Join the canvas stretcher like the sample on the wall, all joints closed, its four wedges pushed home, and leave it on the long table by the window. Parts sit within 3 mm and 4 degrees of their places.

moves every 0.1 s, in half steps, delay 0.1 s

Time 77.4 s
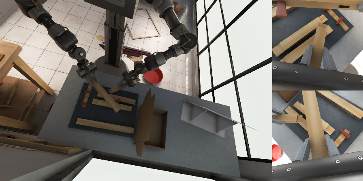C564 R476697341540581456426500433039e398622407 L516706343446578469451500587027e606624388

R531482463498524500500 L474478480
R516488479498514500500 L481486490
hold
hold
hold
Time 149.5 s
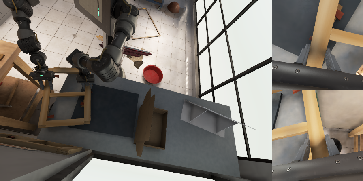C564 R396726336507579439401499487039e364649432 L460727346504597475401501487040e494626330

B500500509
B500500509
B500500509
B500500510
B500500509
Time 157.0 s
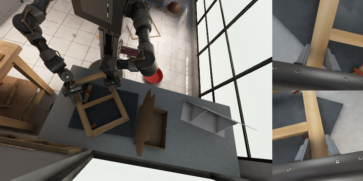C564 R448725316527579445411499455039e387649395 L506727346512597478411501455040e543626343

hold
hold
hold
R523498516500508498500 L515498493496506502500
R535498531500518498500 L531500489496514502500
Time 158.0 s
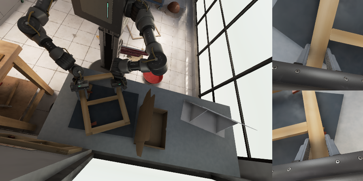C564 R456726325515579441404499473039e391652395 L518727344508597475404501472040e559627346

R556498545500524496500 L545496486498522502500
R556496543500524496500 L544496484498522502500
R556496543500524496500 L542496484498522502500e570494530
R556498543500524496500 L540498483498522502500e565494532
R557498541500524496500 L536498483498522504500
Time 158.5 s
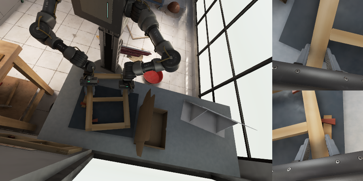C564 R466726334504579439400499493039e402657394 L531728341503596474400501492040e578627353

R555496541498524496500 L534496483498522504500e567508542
R555498541498524496500 L532498483498522504500e562516544
R551506537498522496500 L525508484498520502500e549522534
R546516530500518496500 L519518488498516502500e532518525
R532528519 L507528493
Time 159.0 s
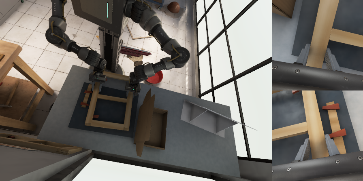C564 R476727343492579440401499512039e418663396 L540729337498596474401501511040e593628362

R519532510498504496500 L496532498
R512528505 L488528499
R510518503 L488520501
R512508503 L490510501500498504500
hold
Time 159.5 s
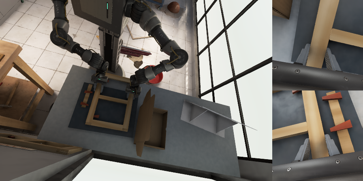C564 R477734344490579439401499515039e423666398 L542736336498596473401502514040e594633364

hold
hold
hold
R506496503 L494498501
R502498502502500498514 L496500500502498502514
L498500500
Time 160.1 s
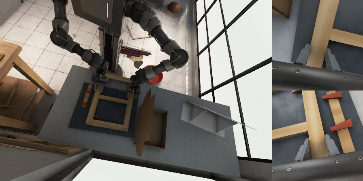C564 R478735344491579439401500515039e423667398 L542736336497596473401501514040e594633364

hold
hold
hold
hold
L500500502500500500500
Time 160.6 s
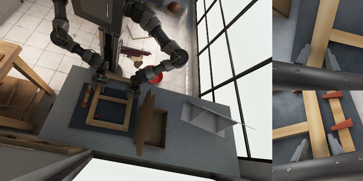C564 R478734344491579440401500515053e423667398 L542736336497596473401500514044e594633364

hold
R498496502 L500496500500500500460
R498476500 L500474500500500500460
R494452497500496500479 L498450500498498500460
R477436490498486498500 L500430496488496501490
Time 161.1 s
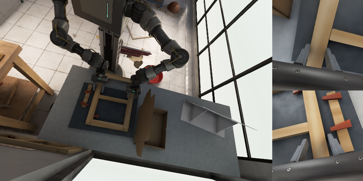C564 R478732344491580440401500515053e422666398 L542733336497596473401500514040e595632364

R451438482498474498500 L505422494478494502490
R430458470498460500500 L512436497472490504490
R423476463498448500500 L518456500472488504500
R421490463498442498500 L530470499465486505500
R421494463498440498500 L539472495457484506500
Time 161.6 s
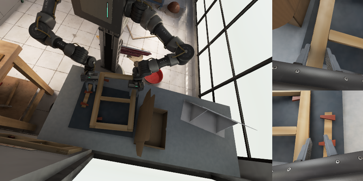C564 R464721338509579439401500486032e401658395 L545720335500590456400503506041e600628368

R421496467498440498500 L539472495457484508500
R420496471498438498500 L530476497465486507500
R420496473496440498500 L518484498478490504500
R422498473496444498500
R432498478498454498500 L500496500
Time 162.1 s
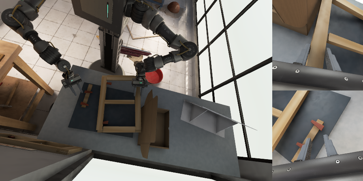C564 R446720331538578450420501440032e373650401 L552715334504575434400501496041e609631379

R449496486498464498500
R474496494498480498500
R490498499
hold
hold
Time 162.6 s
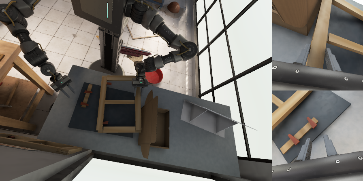C564 R437720328549576458434501425032e366647404 L553715334504575434400501495041e610632380

hold
hold
B500500501
B500500511
B500500528
B500500542
